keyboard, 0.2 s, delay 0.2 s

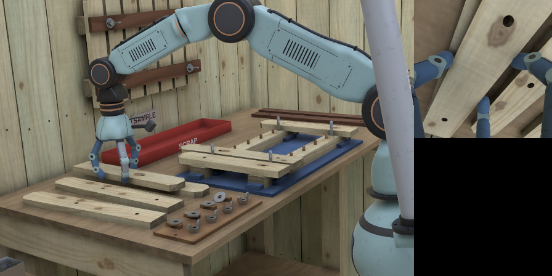R -241 434 1453, 2 100 1, -60 1 -80, 75, tips 0 -47 147, 38 23 146, -38 23 146. Base. Camera 467, -1 24 97, 100 6 0

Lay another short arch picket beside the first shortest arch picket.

> r1 x26 thumb 0 7 -1 index -1 -5 0 middle 0 -3 0
